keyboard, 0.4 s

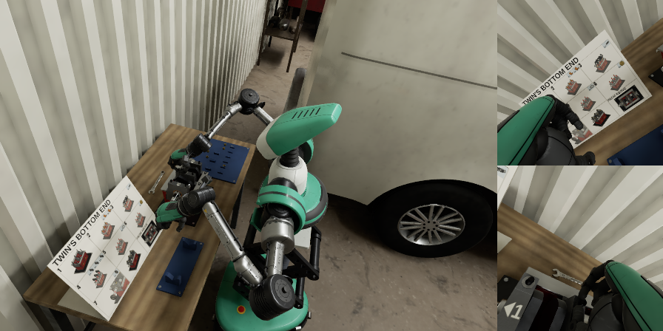R -184 938 1041, 0 100 0, -92 0 39, 4, tips 18 33 107, 19 58 108, 7 45 62, -10 43 56, -22 42 51. L -140 830 645, 0 100 -1, 97 0 -24, 22, tips 15 -21 124, 15 -73 125, 6 -43 74, -10 -40 66, -21 -39 60. Base. Camera 1112, 9 63 77, 99 -14 0

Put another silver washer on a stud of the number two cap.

R> d1 r16 w4 z5 thumb 0 -5 1 index -1 6 1 middle 0 -1 2 ring 0 -1 1
